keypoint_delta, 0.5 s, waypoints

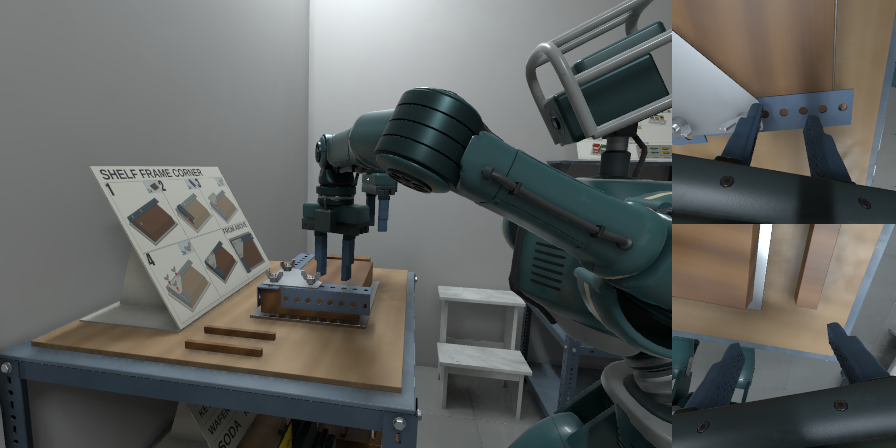R 100 136 934, 0 100 0, -22 0 97, 80. L 0 186 680, -1 100 0, 86 1 -50, 40. Base. Camera 1133, 0 15 99, 100 -2 0

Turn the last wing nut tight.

R500500500 L465501483501499509501500487 B500500500
